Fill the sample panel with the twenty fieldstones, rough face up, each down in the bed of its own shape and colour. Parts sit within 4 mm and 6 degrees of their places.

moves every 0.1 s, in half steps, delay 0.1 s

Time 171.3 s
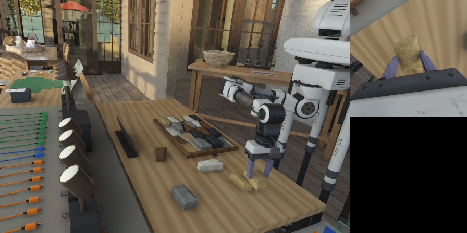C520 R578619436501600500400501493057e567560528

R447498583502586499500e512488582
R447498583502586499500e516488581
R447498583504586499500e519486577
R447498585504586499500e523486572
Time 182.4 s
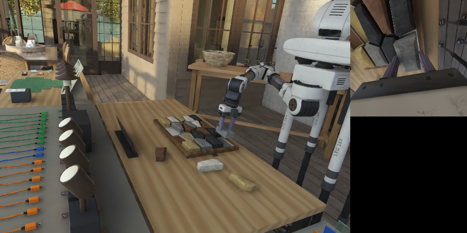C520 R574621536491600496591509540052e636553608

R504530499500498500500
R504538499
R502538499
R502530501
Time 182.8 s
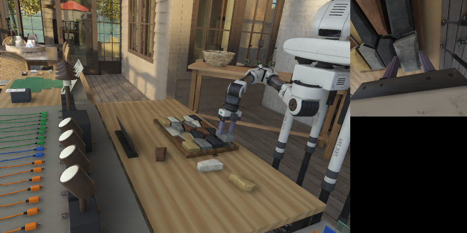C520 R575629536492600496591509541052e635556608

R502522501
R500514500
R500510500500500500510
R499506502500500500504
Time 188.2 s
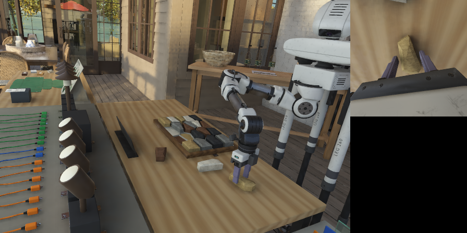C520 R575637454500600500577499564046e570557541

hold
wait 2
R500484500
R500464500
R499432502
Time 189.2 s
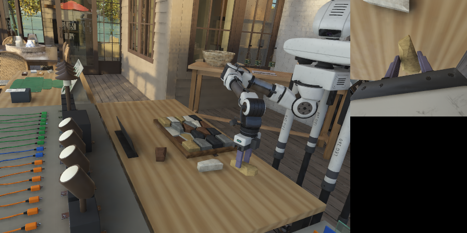C520 R574620458501600501569499572045e573549547

R461492570501434496500e516520564
R457500580501426496500e521522571
R456500584501424496500e525524572
R456498584501424496500e526526567
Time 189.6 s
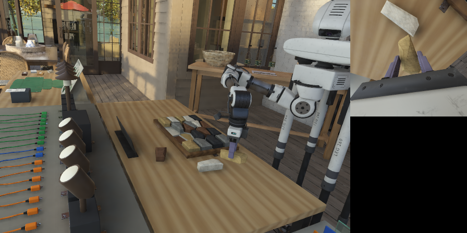C520 R565619473503600501526498597045e577554561

R458498584501424496500e526526558
R458498582500422494500e528526559
R458498582500422494500e528524553
R456500584500422494500e529522549
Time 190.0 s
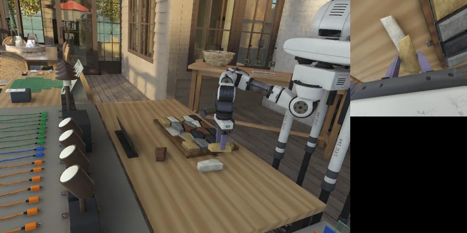C520 R556619490506600503472499596045e583560574

R456498584499424496500e528518542
R458498582498424493500e529518541
R458498582498422493500e528514536
R458498584498422493500e525514531
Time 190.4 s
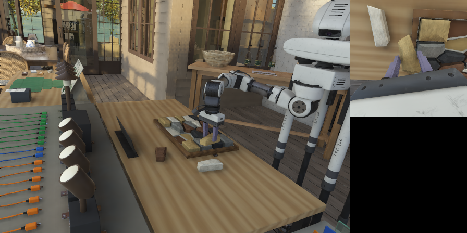C520 R547619507508600505426503567045e589564582

R456498582498424493500e524514529
R458498582496424493500e521512524
R456500584496424493500e518508519
R456502584496422493500e514512516
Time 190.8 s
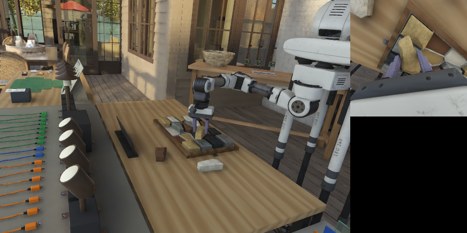C520 R539619522510599506404508526045e593566586

R458506582496424493500e513494512
R462510575496428493500e511480507
R466510568496438493500e507484504
R475506547497456495500
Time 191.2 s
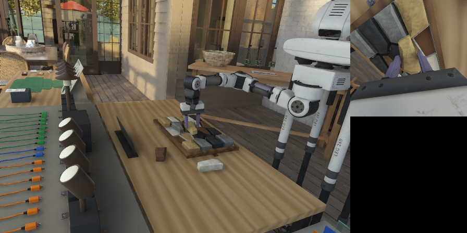C520 R531621538512599508404514474045e596566589

R485504527499474498500
hold
hold
hold
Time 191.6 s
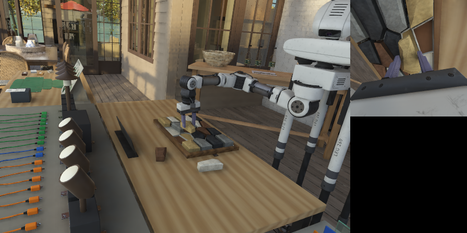C520 R528622544513599508410515459045e596566589

hold
hold
R501496498
hold
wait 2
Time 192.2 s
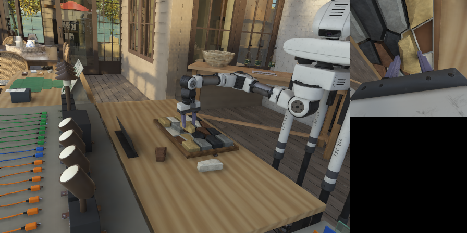C520 R528622543513599508410515459045e596566589

R502516499500498500500
R503534497
R503542497500498500500
R501538496
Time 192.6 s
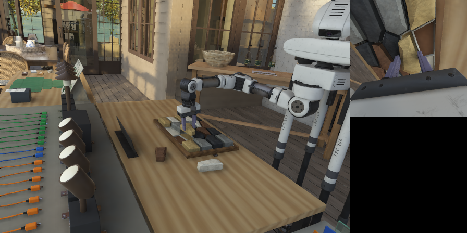C520 R529627543513599508411515458045e596569589

R501532498e498512499
R500524500e500504500
R500516500
R500510500500500500510
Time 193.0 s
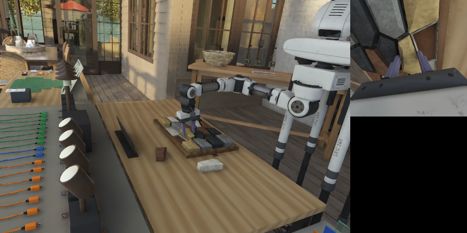C520 R529633542513599508411515458045e595571589

R500506500500500500504
R500498500500500500507
R500486500
R500474500
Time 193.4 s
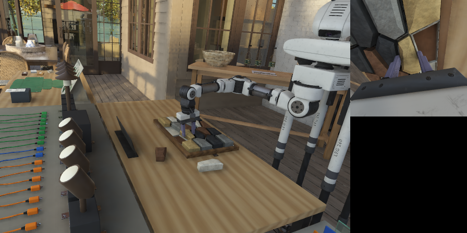C520 R529633542513599508411515458049e596571589

R500480500
R500492500
hold
hold
hold
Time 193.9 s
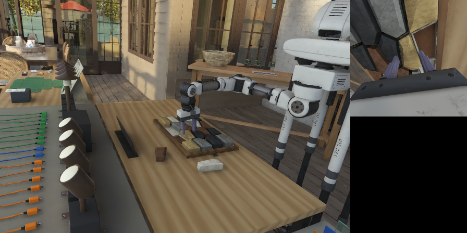C520 R529630542513599508411515458052e596570589

hold
R500492500
R497484495500500500523
R487470480499504502500
R471462459499510504500
R451466434498518506500e455484451
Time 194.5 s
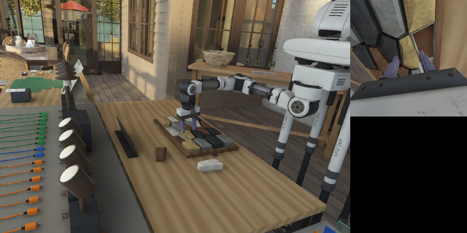C520 R527626540512599508410514459052e593568586

R436478411498522508500e439488431
R428490397497526510500e435492417
R424498394497526510500e440504412
R422504393495528511500e444506407
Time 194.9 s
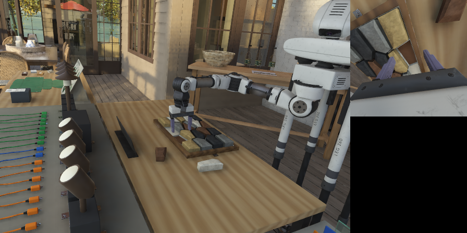C520 R514622521508600505404509475075e580566570

R424510396495528511500e447510402
R429514401496526509500e457514402
R438516412496522507500e463512404
R455514441496514507500
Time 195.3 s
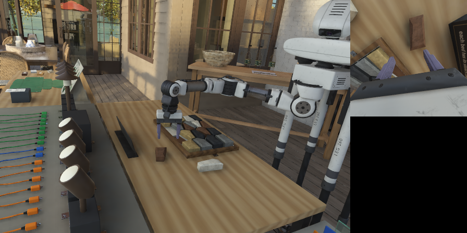C520 R499624501503600501400503493075e570569550

R475508469498508506500
R488502489
hold
hold
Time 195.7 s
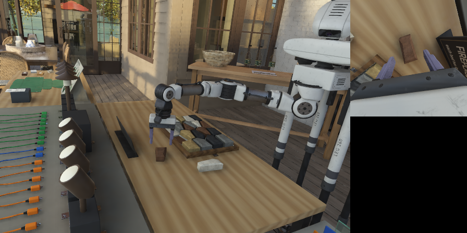C520 R494625494500600500400500498075e569569545

hold
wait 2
R499502502
hold
hold
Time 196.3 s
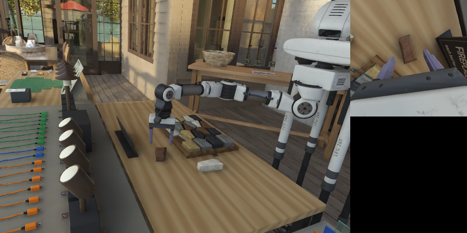C520 R494626494500600500400500498075e569570545

hold
R502520501498500499484
R504540499499500498500
R504550499
R502544499
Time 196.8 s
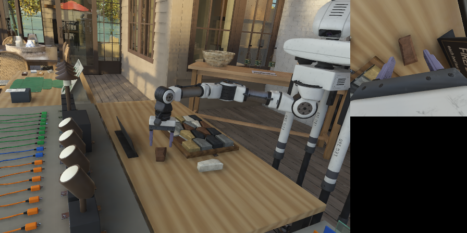C520 R494631494501600500400501498075e569573545

R502534501
R502522501
R500510500
Re498494499
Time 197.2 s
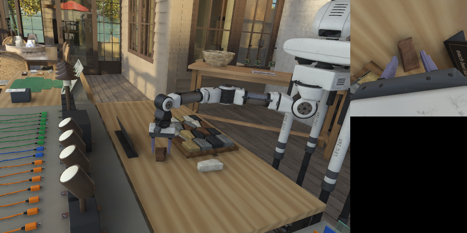C520 R495637494501600500400501498059e569576546

hold
R500500500500500500474
hold
hold
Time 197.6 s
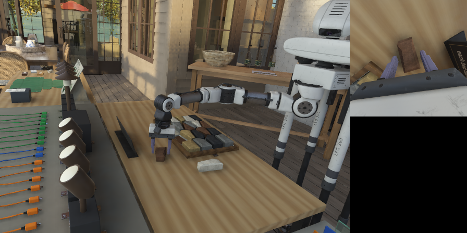C520 R495637494501600500400501498059e569575546

hold
hold
hold
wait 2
R500484500
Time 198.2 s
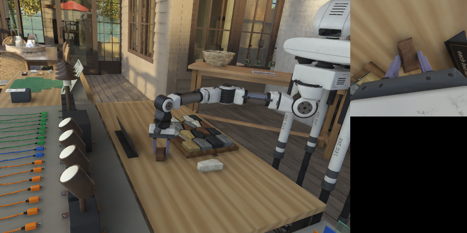C520 R495637494501600500400501498045e569575546

R500464500
R500430500
R501408502500504500500
R506418510500520500500e503456505
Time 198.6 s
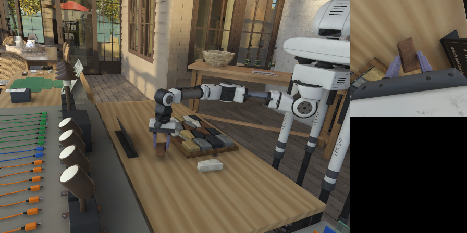C520 R495628494501600500400501498045e569572546

R511446520501536498500e508466517
R518474534503558497500e511484530
R522490543503574497500e513488538
R525498548503584497500
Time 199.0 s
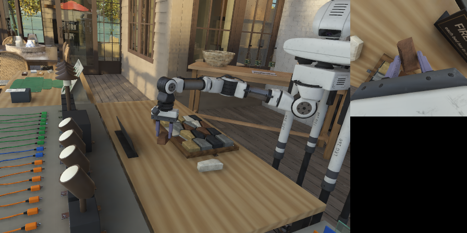C520 R498618501502600501407502536045e571565551

R525500548503586497500
R525498546505588497500e518494542
R525498548505588497500e517492539
R525498548507588498500e519490538
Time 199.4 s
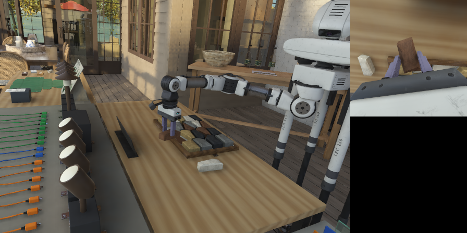C520 R503618510505600502446501584045e575564560

R527500548507586498500e521490539
R527498548507586498500e520490536
R524496550507588498500e523490537
R525498548509588498500e523486533
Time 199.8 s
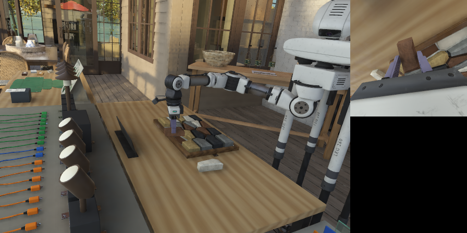C520 R508618519507600503497497600045e578563566

R525500548509586498500e524486533
R525502548510586501500
R525506548510586501500
R524510543510580501500
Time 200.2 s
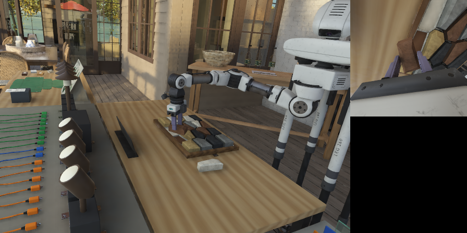C520 R514619530510599505562490578045e584560575

R521512539508572500500e519494523
R513508528506550500500e511492513
R508502517504528499500e508494508
Re503498503
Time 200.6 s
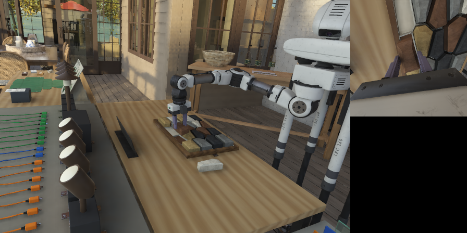C520 R517621536512599506586486549045e587560579

R502500501
R500498500500500500500
hold
R500500500
R502516501
R504534499498498499500
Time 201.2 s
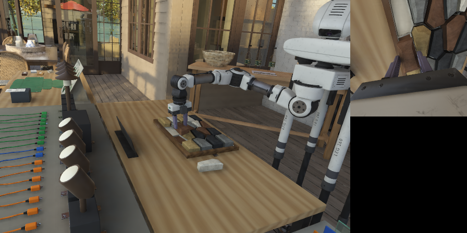C520 R517622536512599506586486548045e587560579

R502542499
R502540501
R502532501501500498500
R501524502e497506497
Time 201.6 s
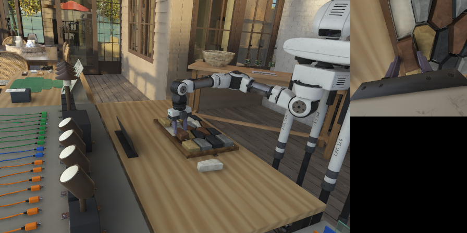C520 R518630536513599505586486549045e587565580

R500514500
R500510500499500502510
R500504500500500500504
R500500500500500500508
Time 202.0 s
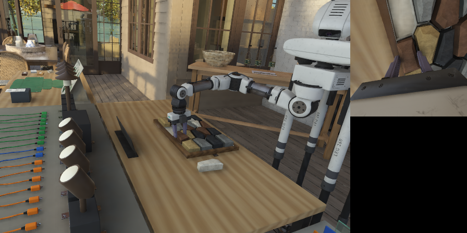C520 R518633536513599505586486549045e587566580

R500486500
R500474500
R500478500
hold
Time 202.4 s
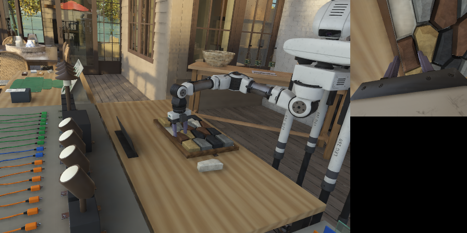C520 R518630536513599505586486549053e587564580

hold
hold
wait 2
R500494500
R502484494500496500519
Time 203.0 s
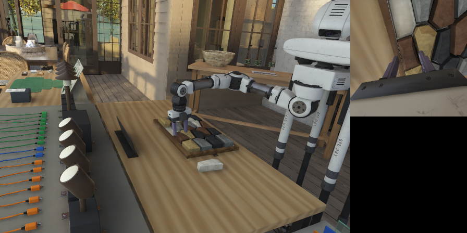C520 R518630536513599505586486549053e587564580

R510470476498484501500
R523464450496466501500e504478499
R540468417491442502500e498482493
R553478390489422503500e491492487
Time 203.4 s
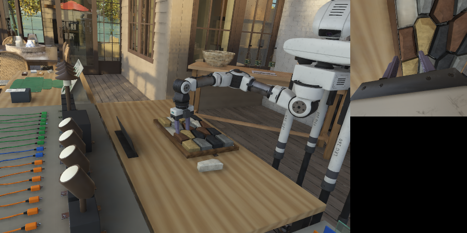C520 R521624530511599505577488563057e588562580

R559490375489412503500e484506481
R563498370491410504500e476508471
R563506368491408504500e471508461
R563512370493410504500
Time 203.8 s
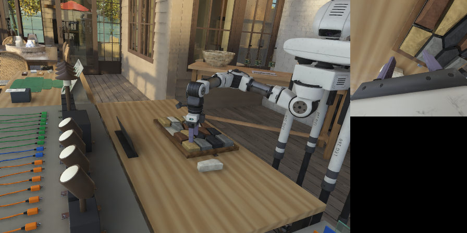C520 R535622501505600503517497599072e583562574

R558516379494416507500
R550518393494426507500e467516446
R536512427497448503500
R521508460498470501500
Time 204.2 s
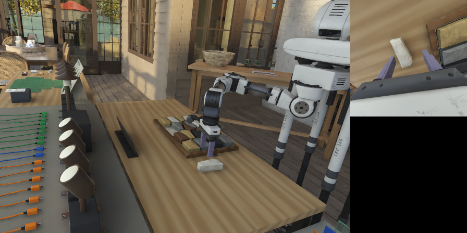C520 R545625479500600501465499594072e576564563

R506504483
hold
R500498500500500500500
hold
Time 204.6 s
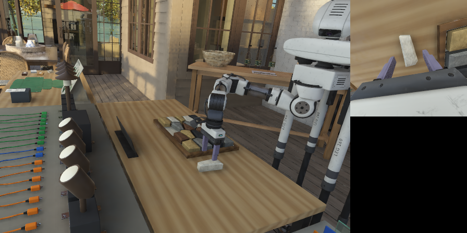C520 R546626477500600500461500592072e576565562

R499502502500500500484
R500520500
R502536501501498498500
R504544499
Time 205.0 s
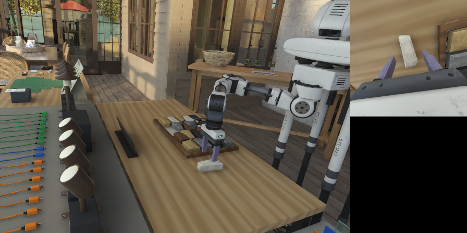C520 R546629477500600500460500592064e576567563

R504540501e499514502
R502530501
R499520502
R500510500
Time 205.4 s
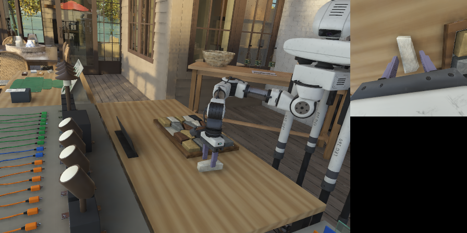C520 R547636477501600500460500591056e575570562

hold
hold
R500500500500500500474
hold
hold
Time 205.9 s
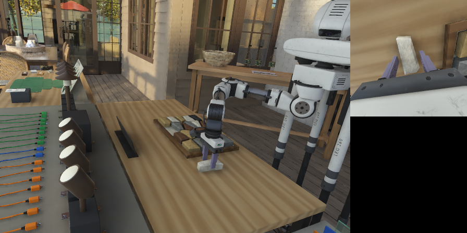C520 R547636477501600500460500591056e575570562

hold
hold
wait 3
R500484500
R500464500
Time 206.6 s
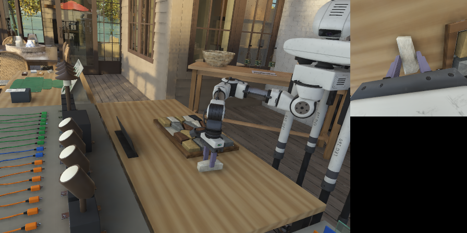C520 R547636477501600500460500591041e575570562

R499432502
R498412506500502500500e507456504
R487422526500514500500e513458514
R474448551501528498500e521470530
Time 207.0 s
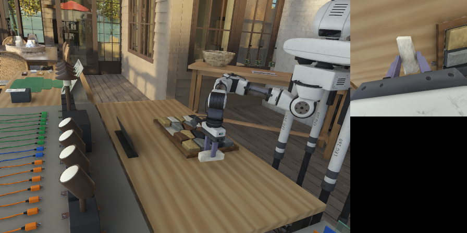C520 R546622478500600500461500592041e576565563

R457474586501544498500e531486549
R447490610502554499500e535496557
R441498623503560497500e539496558
R439500625503564497500e538494551
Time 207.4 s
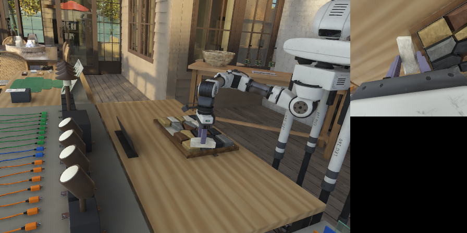C520 R536618500503600501498499600041e584561575

R438498627502564499500e533496542
R439496625504564499500e527496532
R441498625505562497500e523494524
R439498625505562497500e516496517
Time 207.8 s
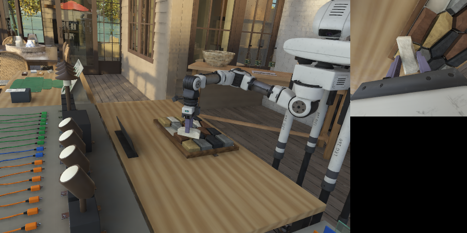C520 R523618525505600502543496590041e590560582

R439500625506564500500e510502511
R441506623506562500500e501504502
R443510615506558500500e493506494
R449510602506552500500e490510489
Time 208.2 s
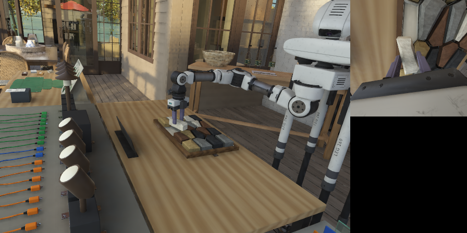C520 R511619551508600503577492563041e590561583

R465508570504536501500e487506488
R482504537502518501500
R493500513502506501500
hold
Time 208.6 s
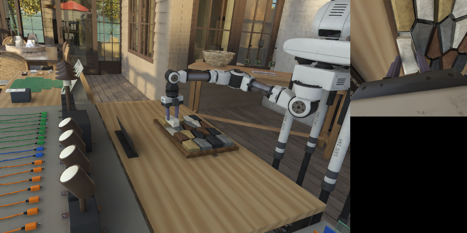C520 R506621561508600503587491548041e589562581

hold
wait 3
R499496498
hold
hold
